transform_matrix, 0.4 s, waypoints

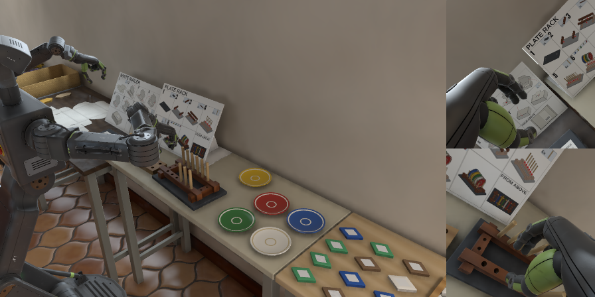R 471 -223 177, 0 1 -100, 100 -7 0, 36, tips 15 21 125, 24 72 125, 6 72 125, -10 40 66, -21 39 60. L 480 290 347, 17 -5 -98, -95 25 -18, 44, tips 15 -17 124, 24 -76 126, 6 -76 125, -10 -40 66, -22 -39 59. Base. Camera -358 -1463 998, 59 64 -49, 72 -69 -3
right matrix: 0.075 0.997 0.004 0.471 0.997 -0.075 0.006 -0.223 0.007 0.003 -1.000 0.177; gripper: 0.036; thumb: 0.015 0.021 0.125; index: 0.024 0.072 0.125; middle: 0.006 0.072 0.125; ring: -0.010 0.040 0.066; little: -0.021 0.039 0.060
left matrix: -0.252 -0.952 0.171 0.480 -0.968 0.247 -0.050 0.290 0.006 -0.178 -0.984 0.347; gripper: 0.044; thumb: 0.015 -0.017 0.124; index: 0.024 -0.076 0.126; middle: 0.006 -0.076 0.125; ring: -0.010 -0.040 0.066; little: -0.022 -0.039 0.059
base: 0.000 0.000 0.000

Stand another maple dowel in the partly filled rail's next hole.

right matrix: 0.074 0.997 0.004 0.471 0.997 -0.074 0.008 -0.129 0.008 0.003 -1.000 0.181; thumb: 0.015 0.022 0.124; ring: -0.010 0.041 0.066; little: -0.021 0.039 0.059
left matrix: -0.252 -0.952 0.172 0.480 -0.968 0.248 -0.050 0.290 0.005 -0.179 -0.984 0.347; thumb: 0.015 -0.018 0.124; index: 0.024 -0.076 0.125; little: -0.021 -0.039 0.060
